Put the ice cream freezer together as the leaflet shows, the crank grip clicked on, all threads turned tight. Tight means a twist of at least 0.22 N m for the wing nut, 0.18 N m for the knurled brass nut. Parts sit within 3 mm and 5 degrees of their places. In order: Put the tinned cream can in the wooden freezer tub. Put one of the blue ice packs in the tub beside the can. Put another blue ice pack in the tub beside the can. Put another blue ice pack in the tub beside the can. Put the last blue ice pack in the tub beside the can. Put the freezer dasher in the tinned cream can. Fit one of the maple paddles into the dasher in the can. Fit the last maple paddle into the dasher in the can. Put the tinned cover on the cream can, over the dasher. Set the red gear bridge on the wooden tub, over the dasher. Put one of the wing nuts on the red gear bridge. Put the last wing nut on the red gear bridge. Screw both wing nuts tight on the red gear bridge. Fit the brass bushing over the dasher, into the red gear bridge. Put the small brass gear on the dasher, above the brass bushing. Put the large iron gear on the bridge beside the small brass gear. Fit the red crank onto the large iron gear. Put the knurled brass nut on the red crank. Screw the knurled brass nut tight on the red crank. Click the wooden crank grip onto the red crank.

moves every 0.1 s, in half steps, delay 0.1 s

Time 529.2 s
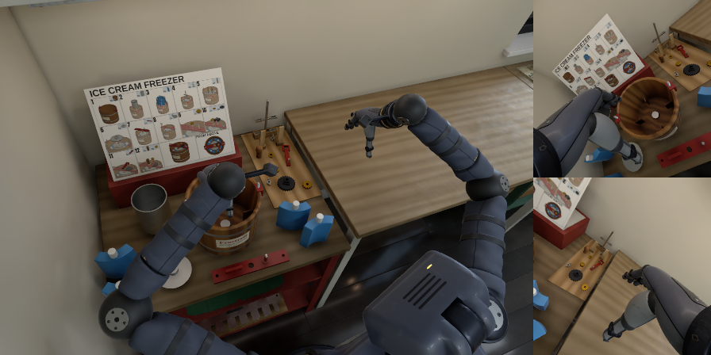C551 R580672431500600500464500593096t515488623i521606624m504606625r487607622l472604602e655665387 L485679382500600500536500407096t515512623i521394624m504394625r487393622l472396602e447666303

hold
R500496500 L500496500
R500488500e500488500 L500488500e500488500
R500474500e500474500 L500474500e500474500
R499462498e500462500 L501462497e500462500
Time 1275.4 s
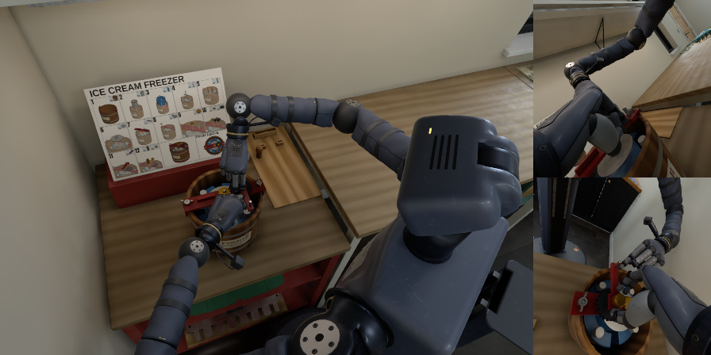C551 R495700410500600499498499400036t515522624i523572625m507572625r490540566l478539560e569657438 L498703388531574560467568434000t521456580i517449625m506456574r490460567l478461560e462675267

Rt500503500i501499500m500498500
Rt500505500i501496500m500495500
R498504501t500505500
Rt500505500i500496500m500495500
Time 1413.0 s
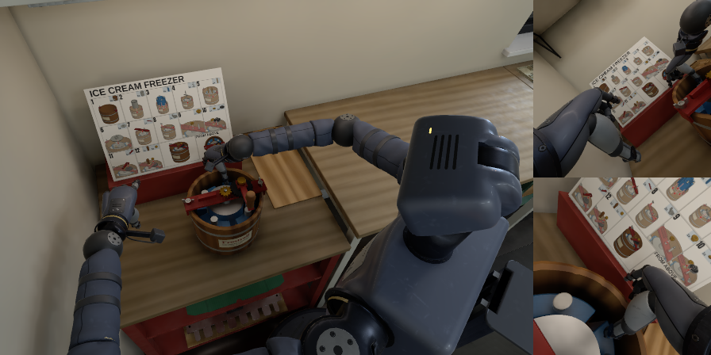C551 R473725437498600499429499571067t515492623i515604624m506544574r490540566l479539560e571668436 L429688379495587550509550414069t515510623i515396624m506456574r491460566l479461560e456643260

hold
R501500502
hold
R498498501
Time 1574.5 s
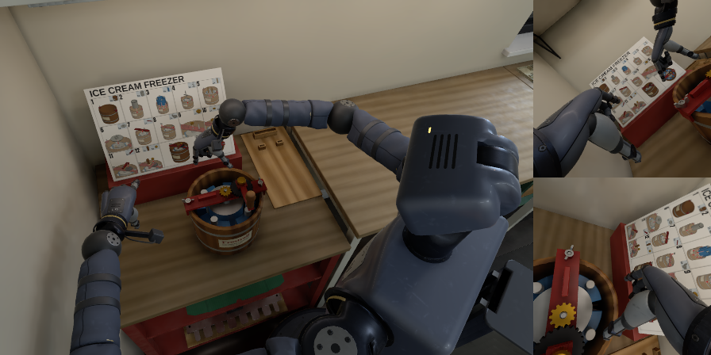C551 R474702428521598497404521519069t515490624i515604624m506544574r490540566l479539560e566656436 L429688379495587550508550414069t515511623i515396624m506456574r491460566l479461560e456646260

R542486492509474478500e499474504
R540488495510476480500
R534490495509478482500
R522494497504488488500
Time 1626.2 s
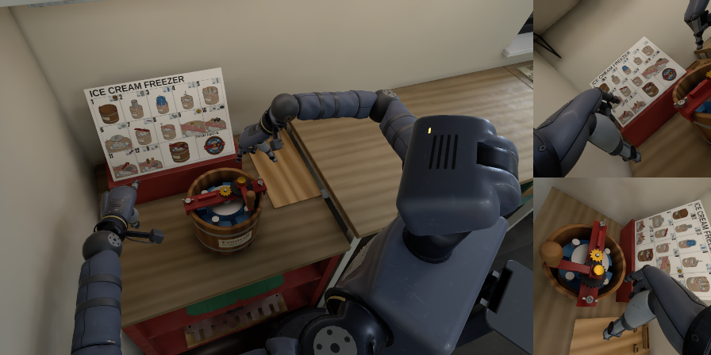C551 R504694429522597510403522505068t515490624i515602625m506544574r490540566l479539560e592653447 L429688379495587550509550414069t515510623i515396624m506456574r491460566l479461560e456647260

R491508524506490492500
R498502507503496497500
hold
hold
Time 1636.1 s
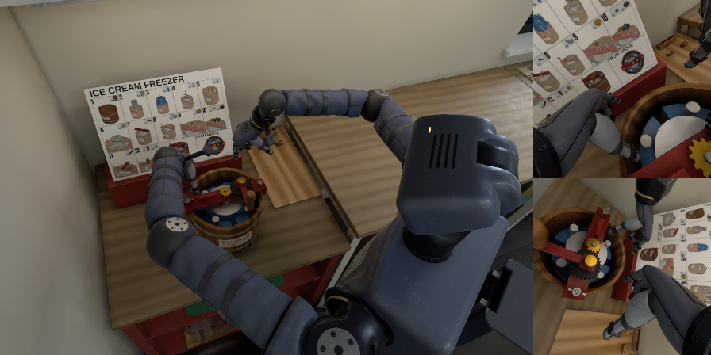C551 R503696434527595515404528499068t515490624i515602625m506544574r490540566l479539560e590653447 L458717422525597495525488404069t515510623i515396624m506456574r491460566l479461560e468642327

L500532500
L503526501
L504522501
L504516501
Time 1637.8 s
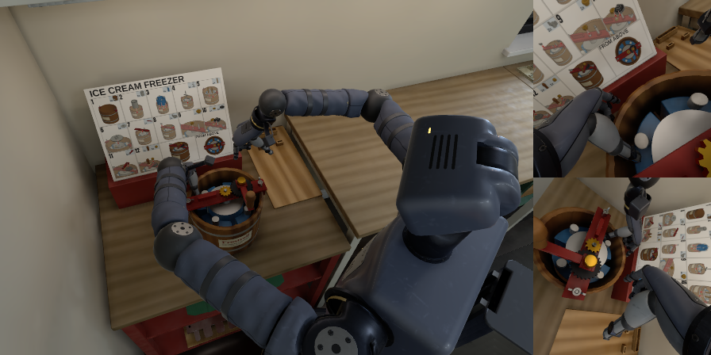C551 R503696434527595515404528499068t515490624i515602625m506544574r490540566l479539560e590653447 L459727422525597495525488404070t515511623i515396624m506456574r491460566l479461560e470649329

L499508498t500498500
L499508498t500496500
Lt500494501
L501508502
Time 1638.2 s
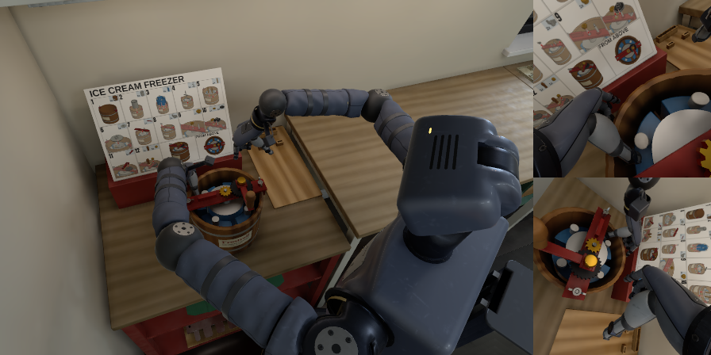C551 R503696434527595515404528499068t515490624i515602625m506544574r490540566l479539560e590653447 L459727422525597494525488404071t516512622i515396624m506456574r491460566l479461560e470650329

Lt499494502
L501508504
L501508504
L501508504t498494501
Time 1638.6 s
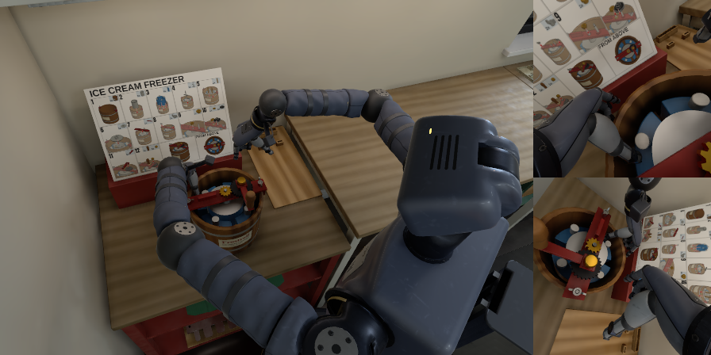C551 R503696434527595515404528499068t515490624i515602625m506544574r490540566l479539560e590653447 L459727423525597494525487404071t516512623i515396624m506456574r491460566l479461560e471650330

L499506504
Lt497494501
L501508502
hold
hold
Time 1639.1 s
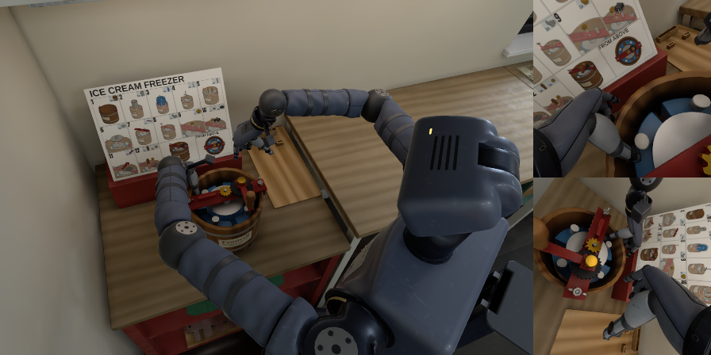C551 R503696433527595515404528499068t515490624i515602625m506544574r490540566l479539560e590653447 L459727423525597494525487404069t515510623i515396624m506456574r491460566l479461560e471651331

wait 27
L499508503
hold
L499508504
hold
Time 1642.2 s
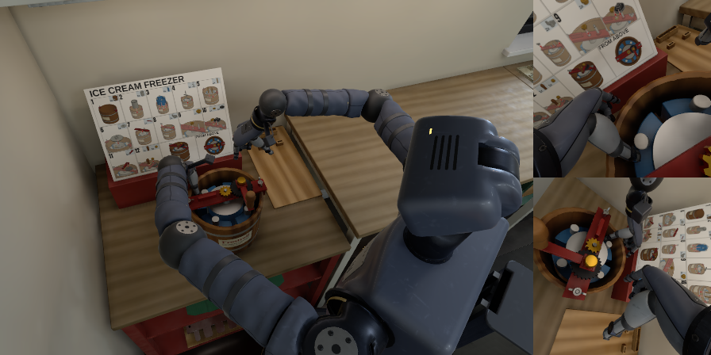C551 R503696433527595515404528499068t515490624i515602625m506544574r490540566l479539560e590653447 L459727423525597494525487404069t515510623i515396624m506456574r491460566l479461560e471651331

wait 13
Lt499496500
hold
hold
hold
hold
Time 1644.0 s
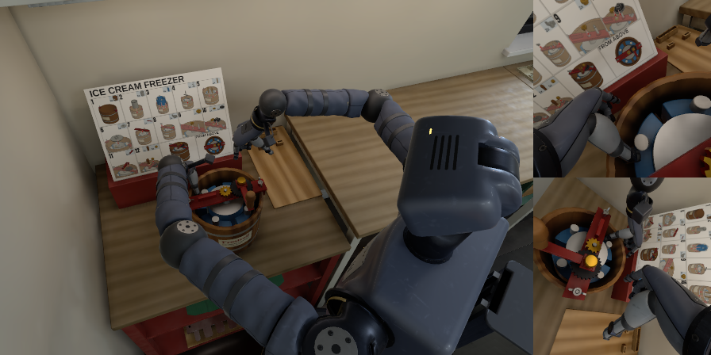C551 R503696433527595515404528499068t515490624i515602625m506544574r490540566l479539560e590653447 L459727424525597494525487404068t515510623i515396624m506456574r491460566l479461560e472651331

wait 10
L500506500t498496501
hold
hold
L499504498
L499502498
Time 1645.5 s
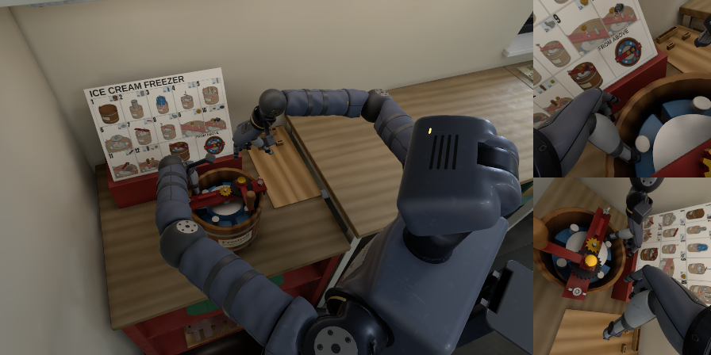C551 R503696434527595515404528499068t515490624i515602625m506544574r490540566l479539560e590653447 L459727424525597494525487404069t515510623i515396624m506456574r491460566l479461560e471651331

hold
L500502500
hold
L500500500
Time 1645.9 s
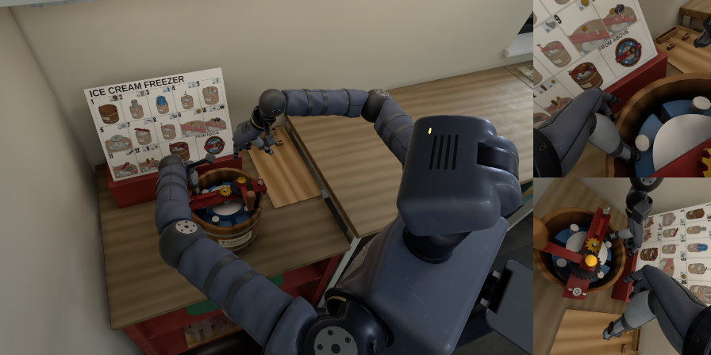C551 R503696434527595515404528499068t515490624i515602625m506544574r490540566l479539560e590653447 L459726424525597494525488404067t515509623i515396624m506456574r491460566l479461560e471650331

hold
L499498498
L499496498
L497494497t500499500
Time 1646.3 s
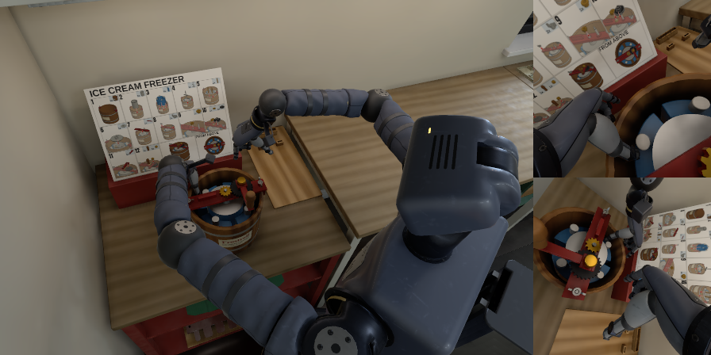C551 R503696434527595515404528499068t515490624i515602625m506544574r490540566l479539560e590653447 L459726424525597494525488404065t514507623i515396624m506456574r491460566l479461560e471650331

L496488495
L498482494
L497476492
L497470492t501503500e492470490
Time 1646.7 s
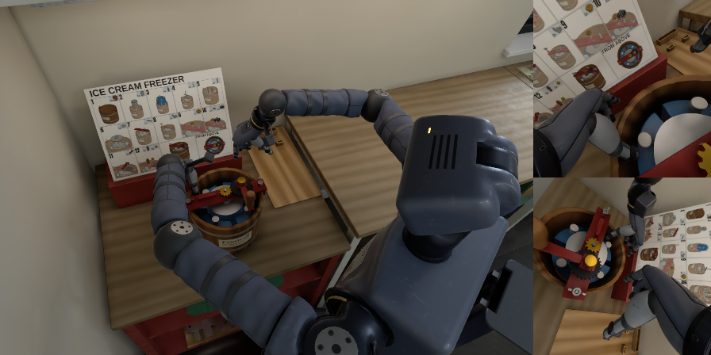C551 R503696434527595515404528499068t515490624i515602625m506544574r490540566l479539560e590653447 L458723423525597495525488404065t515506623i515396624m506456574r491460566l479461560e470648329

L501464496t501504500
L502464499
L503466501t500502500
L501466502
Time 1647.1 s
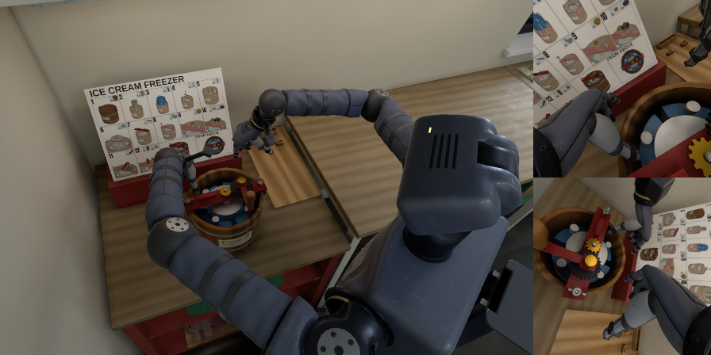C551 R503696434527595515404528499068t515490624i515602625m506544574r490540566l479539560e590653447 L458716422525597495525488404068t515510623i515396624m506456574r491460566l479461560e468642327

L499464503
L500468500
L502480499
hold
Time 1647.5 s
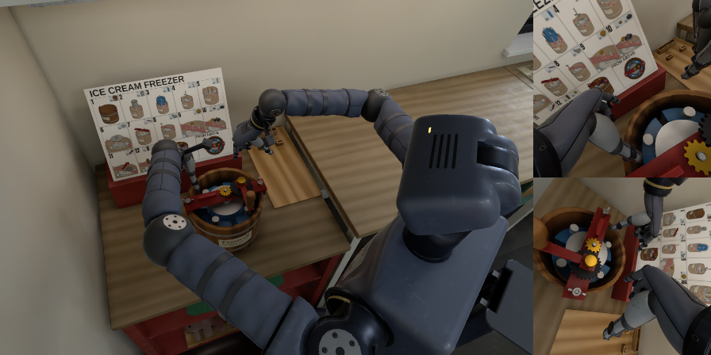C551 R503696434527595515404528499068t515490624i515602625m506544574r490540566l479539560e590653447 L458709422525597495525488404069t515511623i515396624m506456574r491460566l479461560e468638327

hold
hold
hold
L500500500
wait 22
R515494501500502500500 L502476499501502502500
R533490504498506501500 L504450499501506504500
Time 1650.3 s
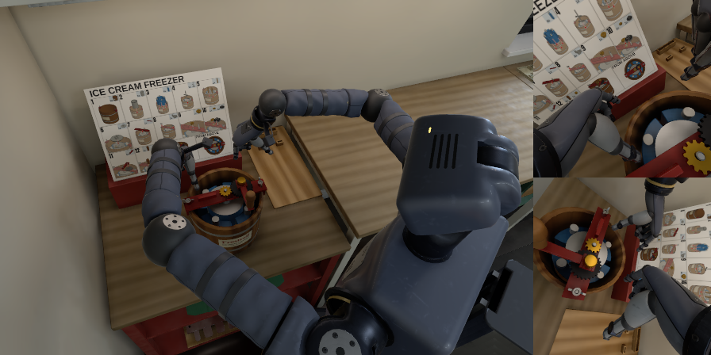C551 R503696434527595515404528499068t515490624i515602625m506544574r490540566l479539560e590653447 L458709422525597495525488404069t515511623i515396624m506456574r491460566l479461560e468638326

R546486506498508501500 L506434494502510506500e496456489
R552486504500506500500e547486509 L511436490500512506500
R546486504500506500500 L513448487502520506500
R535488503500506500500 L516462484504530505500
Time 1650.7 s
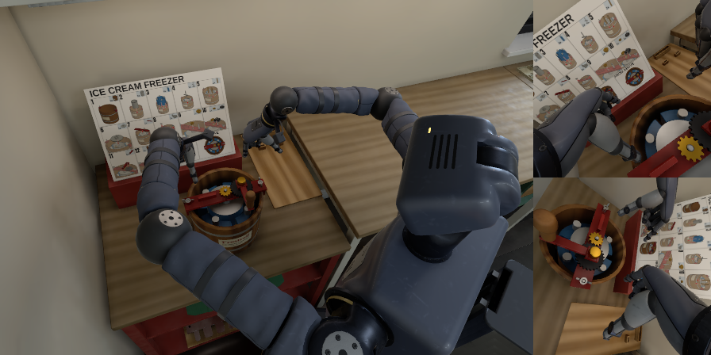C551 R513693435527595513404527504068t515490624i515602625m506544574r490540566l479539560e600650449 L460695421520598494518490402069t515511623i515396624m506456574r491460566l479461560e466629323

R517494501 L516472480506534504500
L520472477506536506500
R500500500 L523474475506536506500
L526474477506536506500
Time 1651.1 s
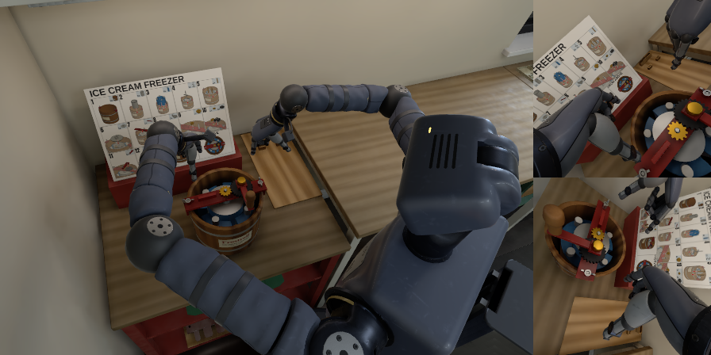C551 R516692435528595512404527506068t515490624i515602625m506544574r490540566l479539560e603650449 L463690417515599494496494400069t515511623i515396624m506456574r491460566l479461560e464628319

L526474477506536504500e492494482
L525474475506536504500
L523474473506536506500
L525476473506536506500
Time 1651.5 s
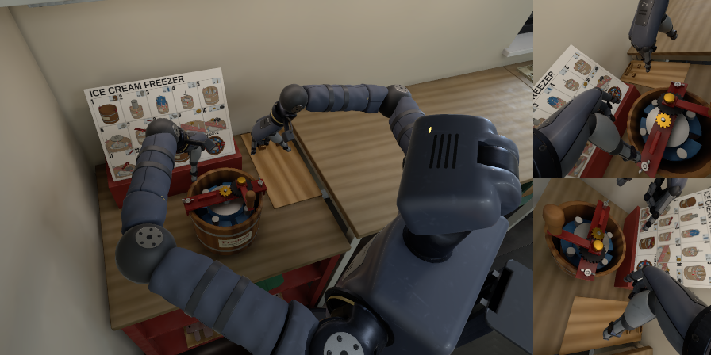C551 R516692435528595512404527506068t515490624i515602625m506544574r490540566l479539560e603650449 L468684412509600495469498405069t515511623i515396624m506456574r491460566l479461560e462627314

L525476475506534504500
L525476475504534505500
L523476475504534507500
L521478480504530505500
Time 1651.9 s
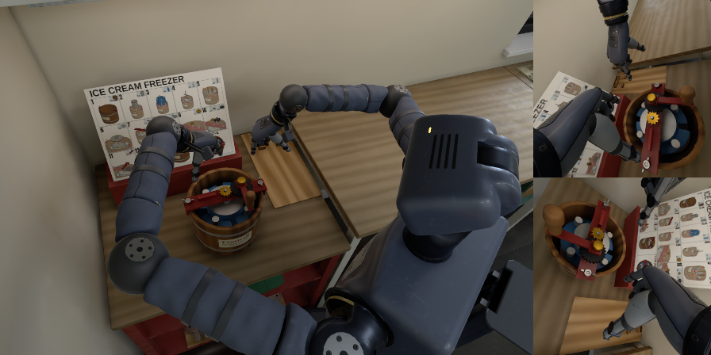C551 R516692435528595512404527506068t515490624i515602625m506544574r490540566l479539560e602650449 L473679407503600498446500416069t515511623i515396624m506456574r491460566l479461560e460627310

L513486487503518501500
Le501494496
hold
L501500502500500500500
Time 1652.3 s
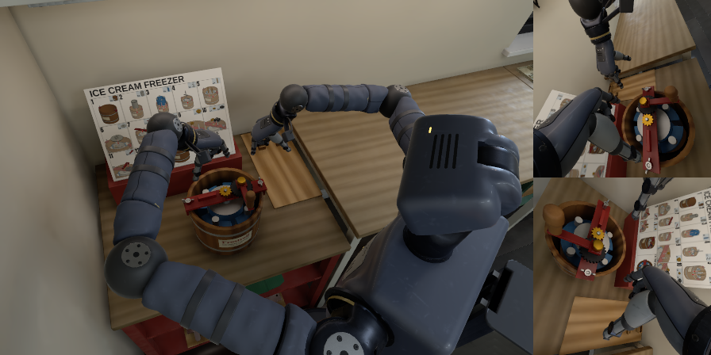C551 R516692435528595512404527506068t515490624i515602625m506544574r490540566l479539560e602650449 L476676404500600500434500425069t515511623i515396624m506456574r491460566l479461560e460627309

hold
L500500500
hold
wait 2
B500500498
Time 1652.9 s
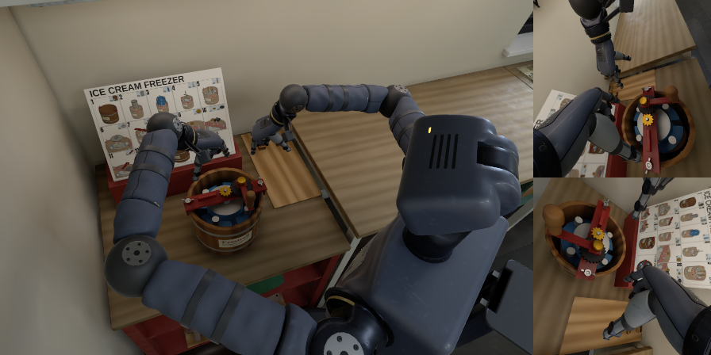C551 R516692435528595512404527506068t515490624i515602625m506544574r490540566l479539560e602650449 L476676404500600500434500425069t515511623i515396624m506456574r491460566l479461560e460626309

B500500486
B500500468
R505500503 L503500503 B500500452
B500500446
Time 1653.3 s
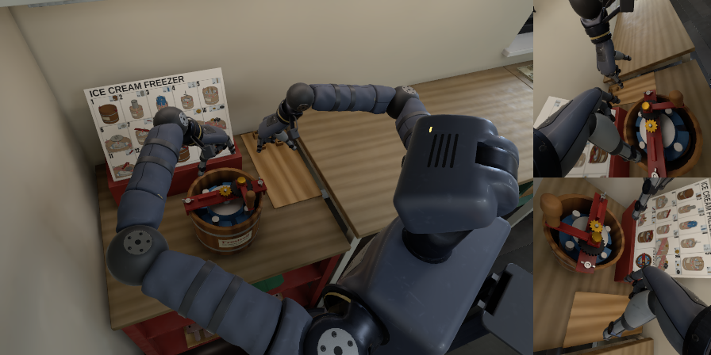C551 R526692440529595510405528513068t515490624i515602625m506544574r490540566l479539560e614650447 L483676412501600500428501430069t515511623i515396624m506456574r491460566l479461560e460626319

L506498504 B500500450
L502498499 B500500464
B500500483
R492498494 L491500492
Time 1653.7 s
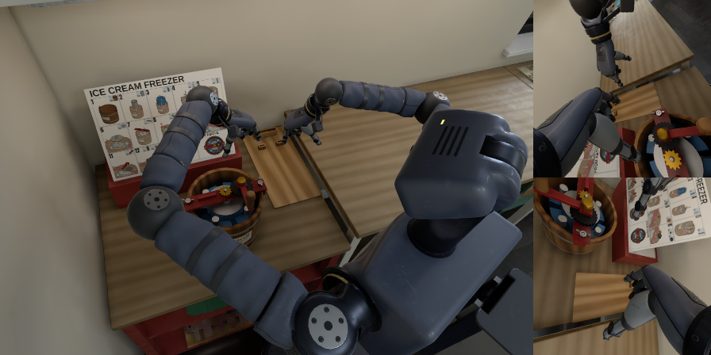C551 R542692446529595507407527524068t515490624i515602625m506544574r490540566l479539560e628650443 L496676424500600500421500439069t515511623i515396624m506456574r491460566l479461560e462626332

hold
hold
hold
hold
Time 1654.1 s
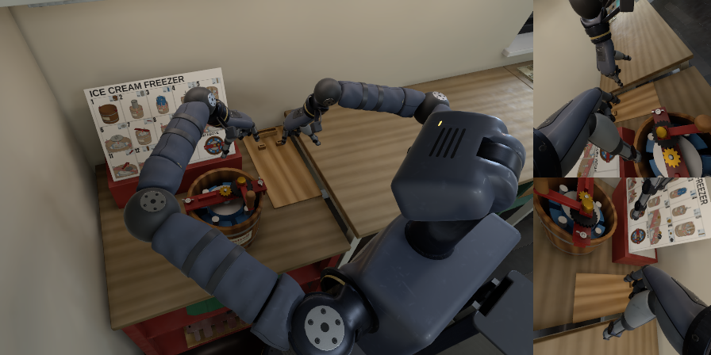C551 R541692446530595507407527524068t515490624i515602625m506544574r490540566l479539560e628650443 L495676423500600500421500439069t515511623i515396624m506456574r491460566l479461560e461626333

hold
hold
hold
hold
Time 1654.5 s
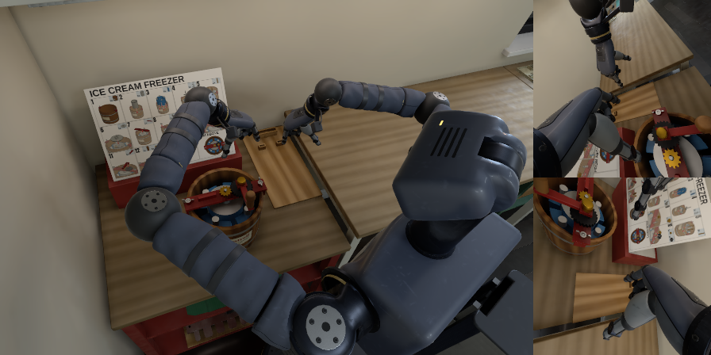C551 R541692446530595507407527524068t515490624i515602625m506544574r490540566l479539560e628650443 L495676423500600500421501439069t515511623i515396624m506456574r491460566l479461560e461626333

hold
hold
hold
hold
hold
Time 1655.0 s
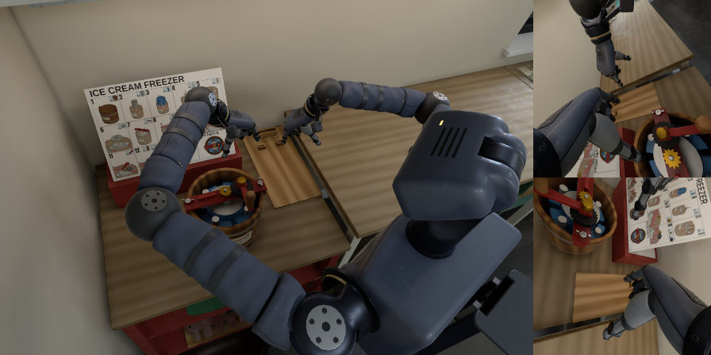C551 R541692446530595507407527524068t515490624i515602625m506544574r490540566l479539560e628650443 L495676423500600500421500439069t515511623i515396624m506456574r491460566l479461560e461626333

hold
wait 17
L509500489499516503500
L518502477497532505500
L521504474496538506500
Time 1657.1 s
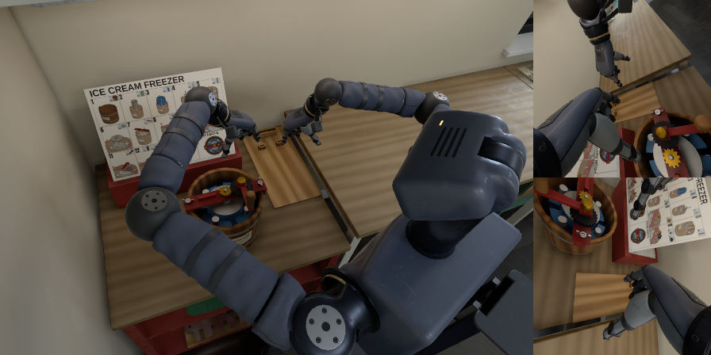C551 R541692446530595507407527524068t515490624i515602625m506544574r490540566l479539560e628650443 L496676422500600500418500442069t515511623i515396624m506456574r491460566l479461560e462627333

L521504474496538506500
L521502474496538506500e510500518
L521502474494538506500e513496519
L521502474494538506500e513498519
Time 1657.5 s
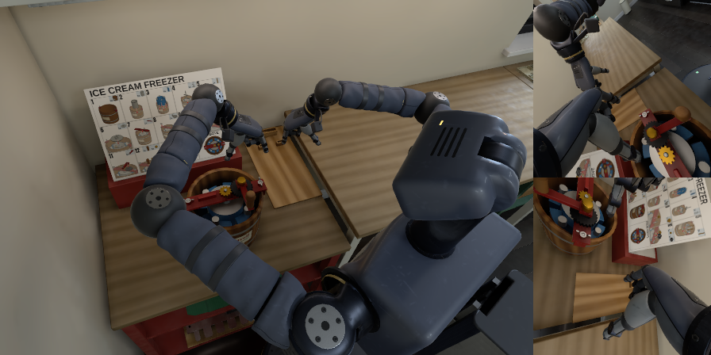C551 R541692446530595507407527524068t515490624i515602625m506544574r490540566l479539560e628650443 L500677416495600498406495468069t515511623i515396624m506456574r491460566l479461560e463628336

L521502474495538504500e512498517
L521502474495538504500e511500515
L521504474496538506500e512500517
L521504474496538506500e514494516
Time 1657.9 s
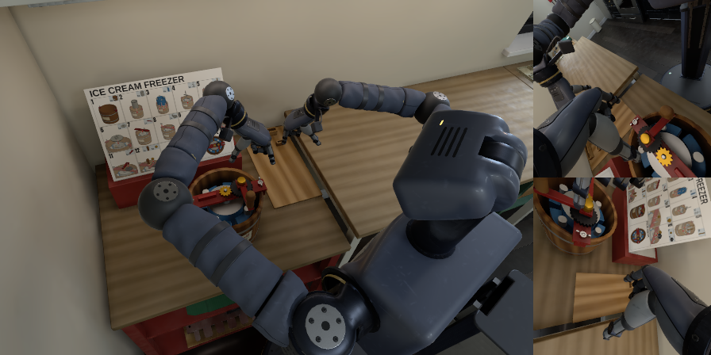C551 R541692446530595507407527524068t515490624i515602625m506544574r490540566l479539560e628650443 L505677410489599496401489500069t515511623i515396624m506456574r491460566l479461560e466627340

L520504472494538506500
L522502471494538506500
L521502474496538506500
L519504475496538506500
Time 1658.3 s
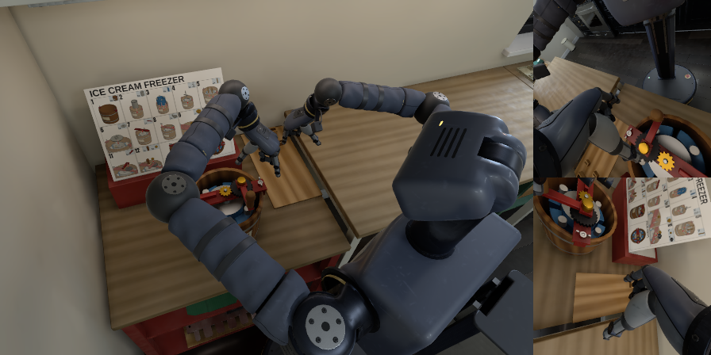C551 R541692446530595507407527524068t515490624i515602625m506544574r490540566l479539560e628650443 L509678404484599497405485528069t515511623i515396624m506456574r491460566l479461560e469627343

L517508475496538506500
L516510480496538506500e516494516
L517514482495536504500
L517522482495526504500
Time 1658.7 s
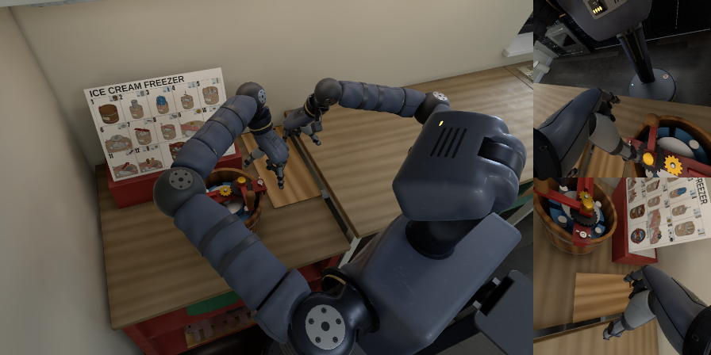C551 R541692446530595507407527524068t515490624i515602625m506544574r490540566l479539560e628650443 L512680399479598499418483554069t515511623i515396624m506456574r491460566l479461560e472626346

L514534480497514503500
L508546487
L504556492
L503560495e496530501
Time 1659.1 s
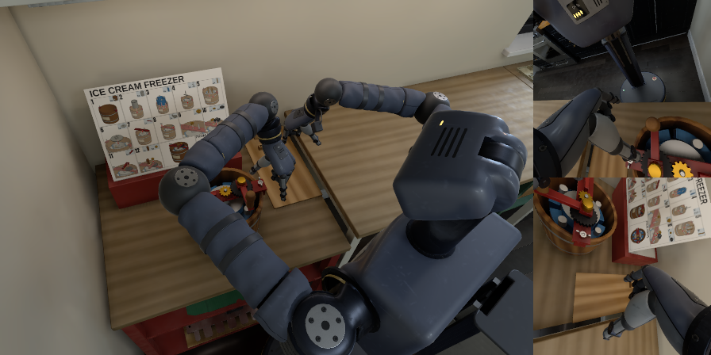C551 R541692446530595507407527524068t515490624i515602625m506544574r490540566l479539560e628650443 L515688396477597500424482562069t515511623i515396624m506456574r491460566l479461560e472631347

L503560497e499526503
L504560499e502526506
L504558499
L503552497
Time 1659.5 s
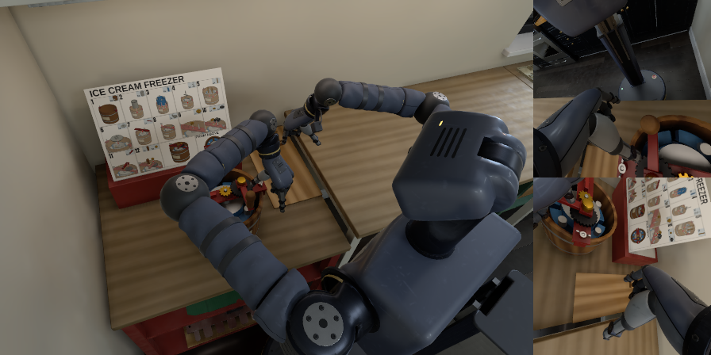C551 R541692446530595507407527524068t515490624i515602625m506544574r490540566l479539560e628650443 L516700396477597499423483562069t515511623i515396624m506456574r491460566l479461560e472636348

L503546497
L502528499
hold
hold
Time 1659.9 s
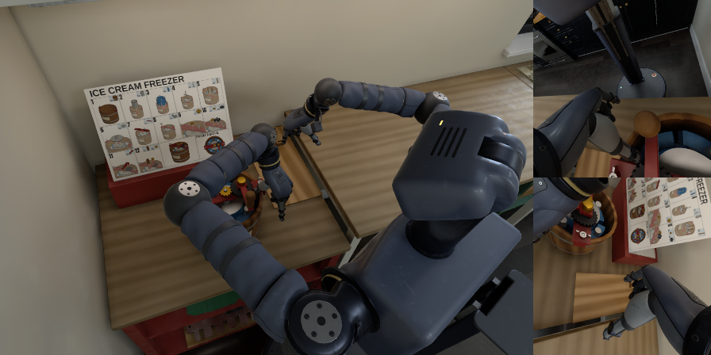C551 R541692446530595507407527524068t515490624i515602625m506544574r490540566l479539560e628650443 L516709395477597499423483562069t515511623i515396624m506456574r491460566l479461560e472641348

hold
hold
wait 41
L498516501500502500500
L498532501
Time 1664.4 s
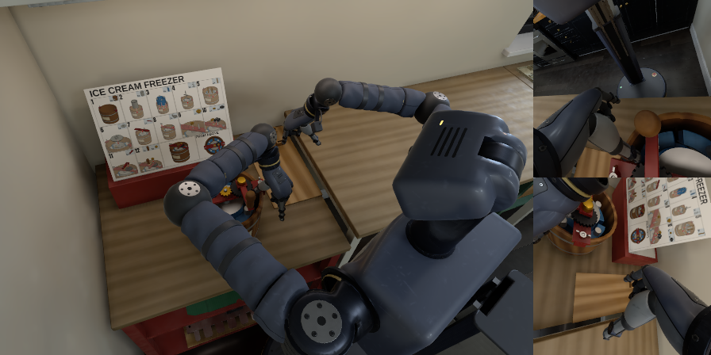C551 R541692446530595507407527524068t515490624i515602625m506544574r490540566l479539560e628650443 L516709395477597500424482562069t515511623i515396624m506456574r491460566l479461560e472642349

L499538503e506520506
L499538504e506518504
L499538504e505518503
L501538502e505518503
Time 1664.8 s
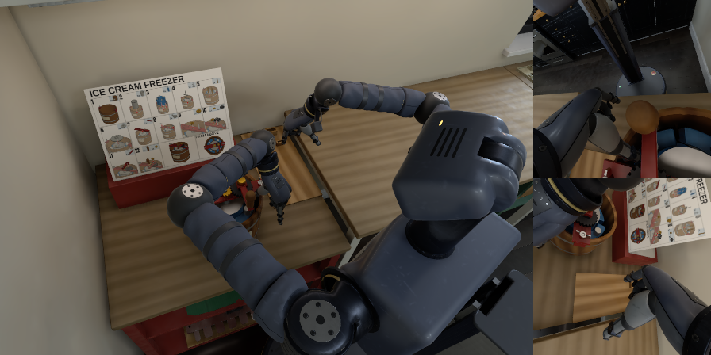C551 R541692446530595507407527524068t515490624i515602625m506544574r490540566l479539560e628650443 L516718396477597500424483563069t515511623i515396624m506456574r491460566l479461560e474646350

L501532502e505516503
L499528503e505516503
L497522503e506512504
L497518503
